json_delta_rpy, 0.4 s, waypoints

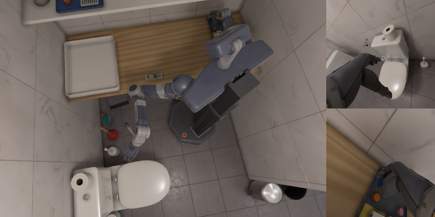R 507 -483 891, 0 -1 -100, 91 -41 1, 18, tips 15 30 124, 24 62 126, 6 65 125, -10 42 56, -22 42 51. L 7 640 1014, 0 0 -100, 23 -97 0, 96, tips 15 12 123, 21 -106 124, 4 -106 125, -13 -107 122, -28 -104 102. Base. Camera -179 542 2205, 23 -17 -96, -60 -80 0

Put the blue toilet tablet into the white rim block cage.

{"right": {"position": {"x": 11.8, "y": 149.9, "z": -0.2}, "rotation": {"roll": 0.4, "pitch": 0.2, "yaw": 5.1}, "grip": 0.04, "thumb": {"thumb_x": 1.0, "thumb_y": 14.5, "thumb_z": -4.3}, "index": {"index_x": -1.3, "index_y": -7.6, "index_z": -2.4}, "middle": {"middle_x": -0.1, "middle_y": -6.6, "middle_z": -2.5}, "ring": {"ring_x": -0.5, "ring_y": -0.5, "ring_z": 0.5}, "little": {"little_x": 0.6, "little_y": -0.9, "little_z": 0.7}}, "left": {"position": {"x": -0.1, "y": 0.3, "z": -0.1}}}
